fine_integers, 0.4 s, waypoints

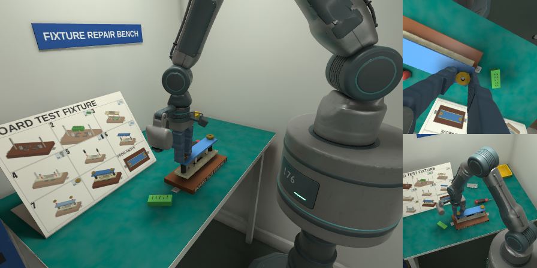R 457 -190 109, 2 -1 -100, 70 72 1, 28. Base. Camera 589 408 483, -29 -85 -43, -95 32 0
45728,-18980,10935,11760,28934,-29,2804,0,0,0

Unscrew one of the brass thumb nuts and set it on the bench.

44026,-18543,10917,-2700,31266,-6,2205,0,0,0
